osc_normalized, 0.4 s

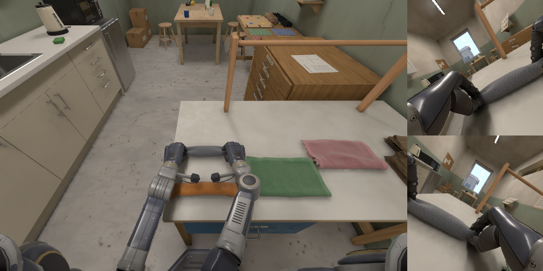R 539 -97 831, 59 16 -79, 80 0 60, 5, tips 16 33 124, 22 53 127, 4 53 127, -13 49 122, -29 52 110. L 534 88 832, 58 -15 -80, -81 0 -59, 3, tips 16 -36 124, 22 -54 127, 5 -54 127, -13 -50 122, -28 -52 110. Base. Head 0 48. Camera 110 0 1416, 67 0 -74, 0 -100 0

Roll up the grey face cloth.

[0.005, 0.004, 0.004, -0.014, 0.387, -0.007, -0.01, -0.017, -0.244, 0.050, 0.001, 0.194, 0.010, -0.001, 0.152, 0.000, 0.001, 0.132, -0.003, 0.023, 0.096, -0.006, 0.001, -0.003, 0.007, -0.015, 0.383, 0.003, 0.01, -0.014, 0.246, 0.052, -0.001, -0.189, 0.001, -0.001, -0.149, 0.005, 0.001, -0.130, -0.005, 0.017, -0.115, -0.005, 0.000, 0.000, 0.000, 0.000, 0.000]
